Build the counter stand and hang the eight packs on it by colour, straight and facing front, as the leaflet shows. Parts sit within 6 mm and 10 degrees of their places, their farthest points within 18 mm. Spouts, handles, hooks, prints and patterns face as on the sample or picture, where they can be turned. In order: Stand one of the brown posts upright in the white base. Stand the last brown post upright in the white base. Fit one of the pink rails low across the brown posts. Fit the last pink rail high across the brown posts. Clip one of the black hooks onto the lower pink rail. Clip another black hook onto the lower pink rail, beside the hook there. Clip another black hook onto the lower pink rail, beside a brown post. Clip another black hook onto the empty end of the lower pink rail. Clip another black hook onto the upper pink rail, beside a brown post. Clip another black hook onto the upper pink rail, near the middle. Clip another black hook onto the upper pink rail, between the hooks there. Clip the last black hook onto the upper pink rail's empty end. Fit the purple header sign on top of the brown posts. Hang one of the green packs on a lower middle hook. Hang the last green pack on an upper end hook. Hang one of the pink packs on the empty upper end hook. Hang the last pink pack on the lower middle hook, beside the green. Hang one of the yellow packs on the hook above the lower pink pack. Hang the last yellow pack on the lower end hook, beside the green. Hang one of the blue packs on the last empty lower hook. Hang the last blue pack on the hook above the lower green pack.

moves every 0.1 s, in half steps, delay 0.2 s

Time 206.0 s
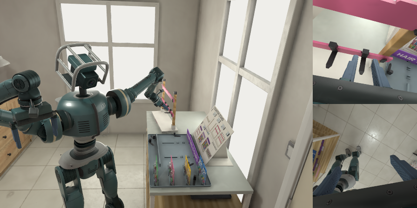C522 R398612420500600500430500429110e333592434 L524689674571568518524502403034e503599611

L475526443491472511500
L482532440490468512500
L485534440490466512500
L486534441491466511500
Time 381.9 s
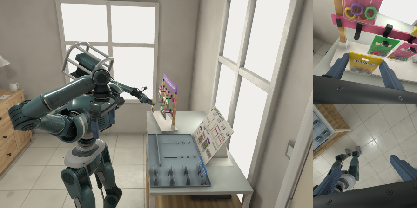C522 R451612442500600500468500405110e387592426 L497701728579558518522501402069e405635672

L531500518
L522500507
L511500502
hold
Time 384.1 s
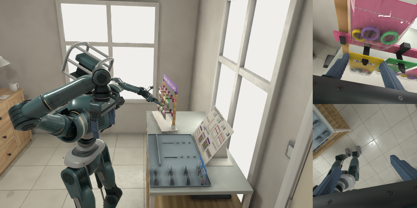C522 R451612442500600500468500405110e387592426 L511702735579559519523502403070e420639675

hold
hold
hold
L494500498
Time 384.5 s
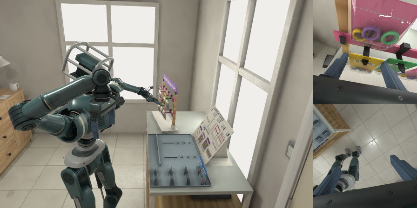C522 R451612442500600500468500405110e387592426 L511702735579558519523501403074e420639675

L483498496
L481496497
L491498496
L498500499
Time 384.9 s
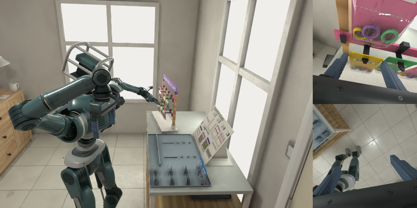C522 R451612442500600500468500405110e387592426 L509702734579558519523501403074e417638675

hold
hold
L500500500500500500482
hold
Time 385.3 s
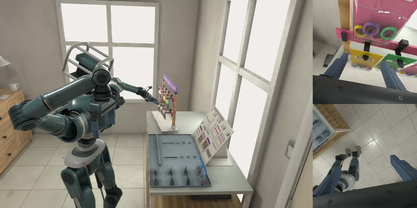C522 R451612442500600500468500405110e387592426 L508702734579558519523501403074e417638675

L502502501
hold
hold
hold
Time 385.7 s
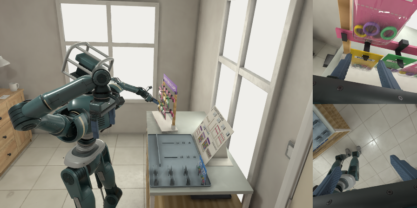C522 R451612442500600500468500405110e387592426 L508702734579558519523501403056e417638675

L503500499
L506500502
L511500502
L515500503
L513502502
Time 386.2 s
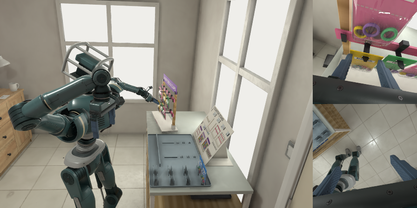C522 R451612442500600500468500405110e387592426 L509702734579558519523501403056e419639675

hold
hold
hold
hold
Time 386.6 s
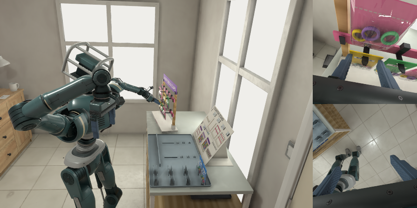C522 R451612442500600500468500405110e387592426 L511702735579558519523501403056e420639675

hold
hold
hold
hold
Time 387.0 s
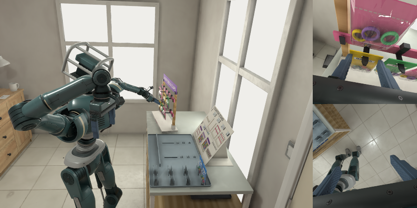C522 R451612442500600500468500405110e387592426 L511702735579558519523501403056e420639675

hold
hold
hold
L496496499
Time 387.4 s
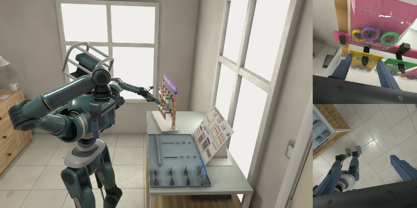C522 R451612442500600500468500405110e387592426 L511702735579558519523501403056e420639675

L488492497
L472488491
L460486484500500500520
L460486466
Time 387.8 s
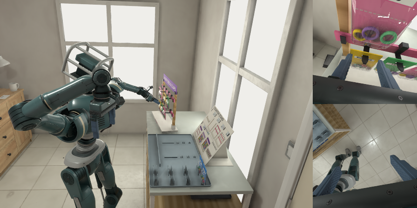C522 R451612442500600500468500405110e387592426 L508701734579558519523501403056e417637675

L467490448500502500500
L489496426
L509500410500504500500
L523502400
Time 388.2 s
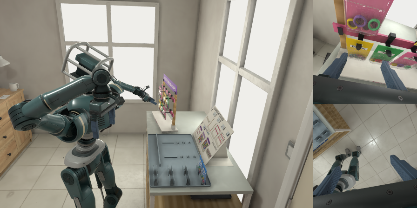C522 R451612442500600500468500405110e387592426 L502699723579558519522501403076e406632672

L528504396501502498500
L531504394501502498500
L531504394500504500500
L531504394
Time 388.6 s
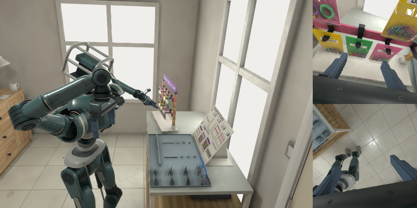C522 R451612442500600500468500405110e387592426 L507699701580557518521502402076e405626671

L531504394498504499500
L532502397
L531504394500504500500
L531504394500504500500e553500511
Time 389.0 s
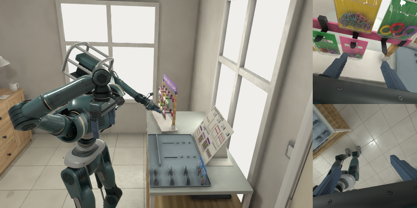C522 R451612442500600500468500405110e387592426 L514700679581557516519501402076e412621672

L534504393e556510513
L533504395500502500500e564520511
L533506395500504500500
L535504396
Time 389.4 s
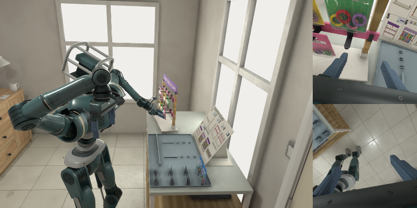C522 R451612442500600500468500405110e387592426 L521701656581557515517502401076e424622675

L533504395
L532506397500502500500
L535504396500504500500
L535504396498504499500
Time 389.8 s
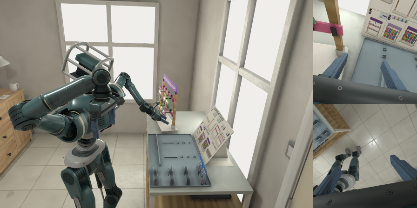C522 R451612442500600500468500405110e387592426 L528702634581557513515502401076e443630675

L533504395
L535506396501502498500
L535506396501504498500
L535506396e597542437
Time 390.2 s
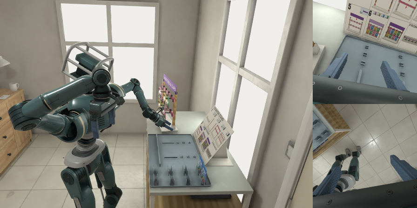C522 R451612442500600500468500405110e387592426 L535703612582556512513502401076e464641668

L535504396500502500500e594532430
L538504395500502500500
L538506395500504500500
L536508397
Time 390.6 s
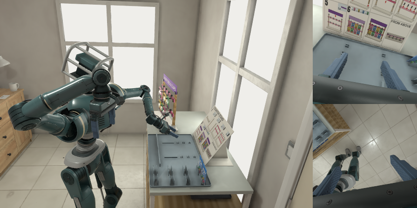C522 R451612442500600500468500405110e387592426 L543704590582556510511502401076e484649653

L535508396
L535506396498504499500
L536506397
L538508403
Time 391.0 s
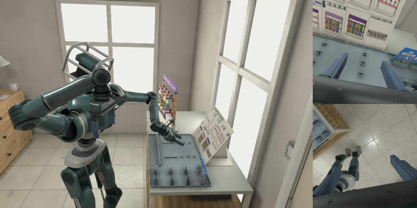C522 R451612442500600500468500405110e387592426 L551706567583555508509502400076e496655635

L537508407501502498500
L535508413501504498500
L534506419
L531506432
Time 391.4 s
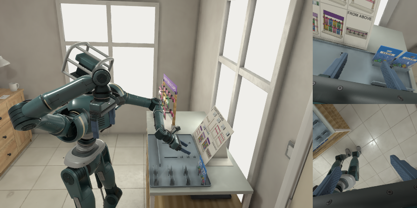C522 R451612442500600500468500405110e387592426 L559708547583555507507502400076e503659615

L526506443500502500500
L516504460
L511502476498502499500
L504502491
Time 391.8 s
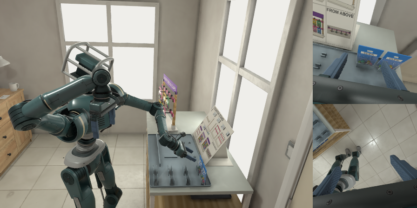C522 R451612442500600500468500405110e387592426 L564709535584555507506502400076e504660603

hold
L500500500
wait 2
L500500500
L502502501
L504504501
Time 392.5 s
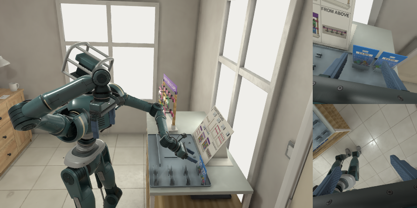C522 R451612442500600500468500405110e387592426 L565709534584554506506502400076e504661602

L513510502
L523516501
L529520503
L532520502
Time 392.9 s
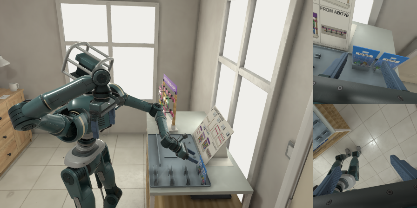C522 R451612442500600500468500405110e387592426 L568711534584554506506502400076e504661601

L529518503
L523516501
L516512501
L509506501
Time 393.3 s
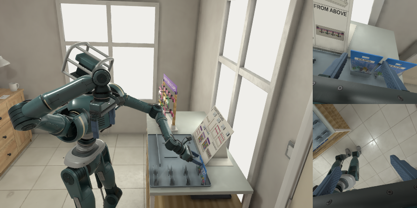C522 R451612442500600500468500405110e387592426 L574715534584554506506502400076e503663598

L504502501
hold
hold
L500500500500500500496
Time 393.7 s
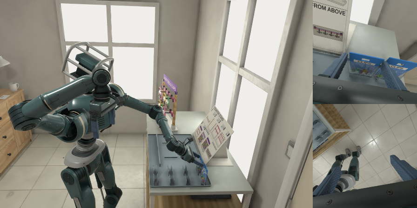C522 R451612442500600500468500405110e387592426 L575716534584554506506502400076e503663598

hold
hold
L500500500500500500496
hold
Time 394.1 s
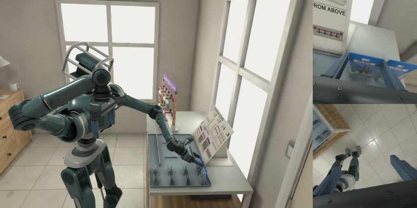C522 R451612442500600500468500405110e387592426 L575716534584554506506502400072e503663598

L500500500500500500496
hold
L500500500500500500496
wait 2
L500492500e504488501
L500482500500500500506
L500464500
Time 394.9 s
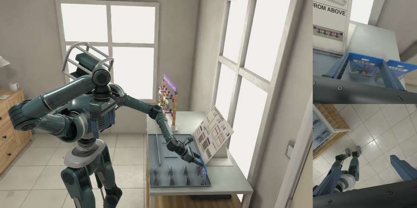C522 R451612442500600500468500405110e387592426 L575716534584554506506502400069e503662598

L498450503
L491444513
L481448526
L466464545501498503500
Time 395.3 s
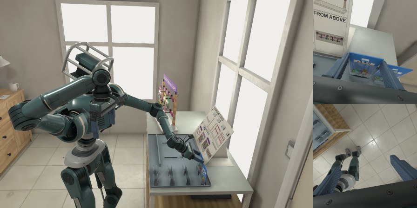C522 R451612442500600500468500405110e387592426 L575707535584554506506502400069e505657601

L453478565501496503500
L443492580500496500500
L439498589500496500500
L440502595502496501500
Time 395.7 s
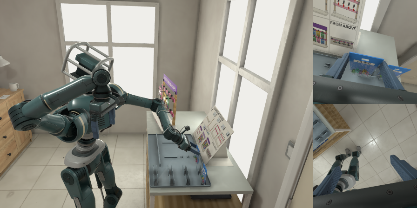C522 R451612442500600500468500405110e387592426 L567700546583555507507502400069e504655616

L444502597502496501500
L444502600499496502500
L446502601499494502500
L449502600
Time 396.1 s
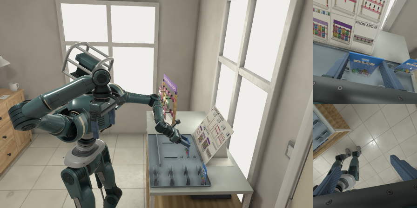C522 R451612442500600500468500405110e387592426 L554700566583556509509502400069e496653636

L450504601502496501500
L453502601500496500500
L455502602500496500500
L459506602500496500500
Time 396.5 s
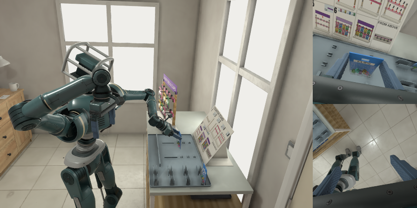C522 R451612442500600500468500405110e387592426 L543700587582556511512502401069e483649654

L465508604502496501500
L470510605502496501500
L470510607499496502500
L467508608499496502500
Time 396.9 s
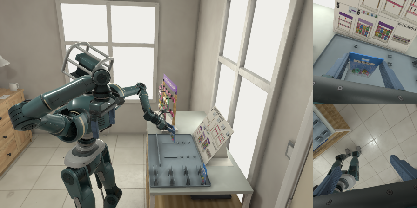C522 R451612442500600500468500405110e387592426 L535701609581556514515502401069e464641668

L464504606500496500500e402452529
L457500601502496501500e401454519
L452494598500496500500e397452511
L448492597500496500500e398450502
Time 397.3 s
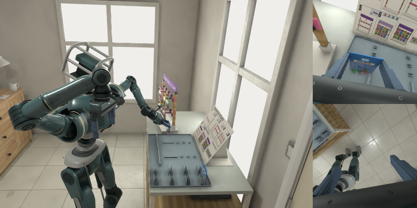C522 R451612442500600500468500405110e387592426 L527702632581557515518501402069e443630675

L445490598500496500500e402452493
L450492599501496503500e408458487
L458494597501496503500
L476496587
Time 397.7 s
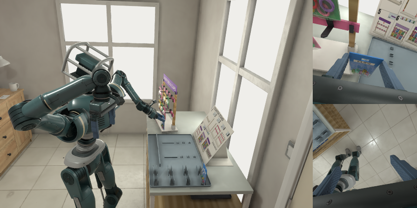C522 R451612442500600500468500405110e387592426 L516700653580557518521501402069e421620674

L497498574500498500500
L518500553
L531502533
L530502517500498500500
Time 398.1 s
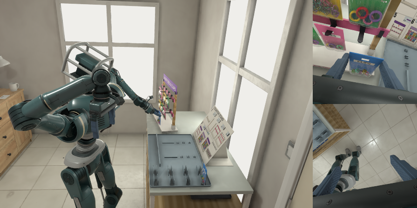C522 R451612442500600500468500405110e387592426 L512700670579558519522502403069e415618672

L522500507
L511500502
hold
L500500500
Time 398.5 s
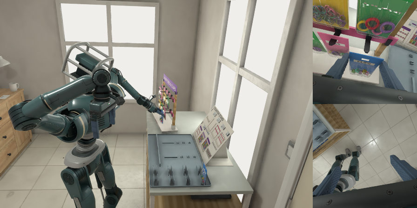C522 R451612442500600500468500405110e387592426 L518700673579558520523501403069e419618673

hold
hold
L504500501
L511500502501500498500
L517502504
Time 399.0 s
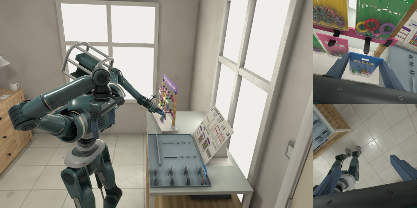C522 R451612442500600500468500405110e387592426 L518700673579558520523502403069e420618673

L523502505
L523504505
L521506504
L515506503
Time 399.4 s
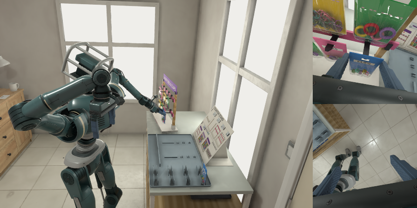C522 R451612442500600500468500405110e387592426 L522701674579558520523502403069e423620674

L509504504
hold
hold
L500500500
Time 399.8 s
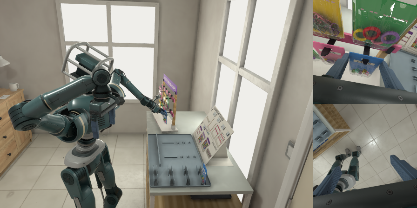C522 R451612442500600500468500405110e387592426 L525702675579557520523502403069e426621674

hold
L500500500498500499510
L501500498498500499505
L500500500
hold
L497500501
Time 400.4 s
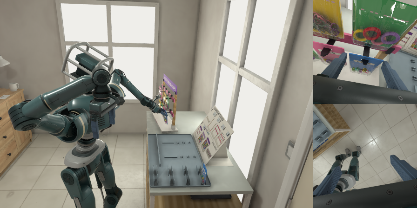C522 R451612442500600500468500405110e387592426 L525702675580557520523501403074e425621675

L489500498502500501500
L482500495
L486500496
hold
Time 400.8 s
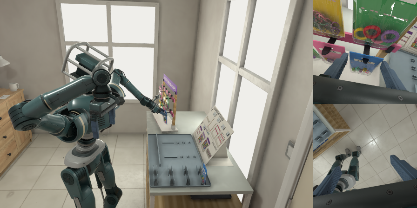C522 R451612442500600500468500405110e387592426 L523702674579558520523502403074e424620674

L500500500499500502500
hold
hold
L500500500500500500482
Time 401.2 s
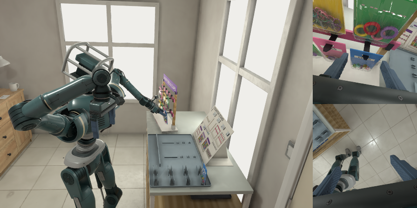C522 R451612442500600500468500405110e387592426 L522702674579558520523502403074e424620674

hold
L502500501
hold
hold
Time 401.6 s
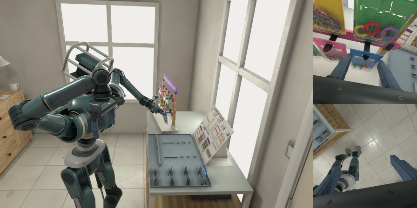C522 R451612442500600500468500405110e387592426 L522702674579558520523502403056e424620674

L504500501
L511500502
L515502503
L513502502
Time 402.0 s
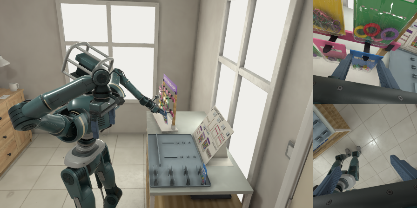C522 R451612442500600500468500405110e387592426 L523702675579558520523502403056e425620674

L509500501
hold
hold
hold
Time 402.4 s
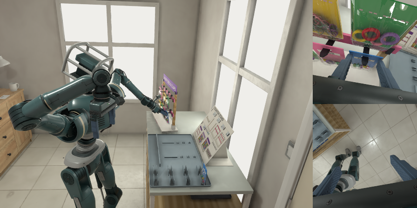C522 R451612442500600500468500405110e387592426 L525702675579558520523502403056e427620674

hold
hold
L494496498
L485492497
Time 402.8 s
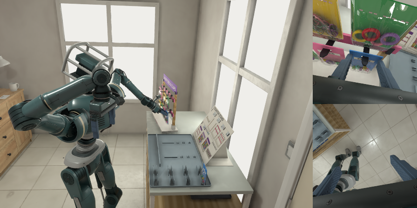C522 R451612442500600500468500405110e387592426 L525702675579558520523502403056e427620674

L472488491
L462488482500502500522
L461488465e461494494
L471494445e478500497
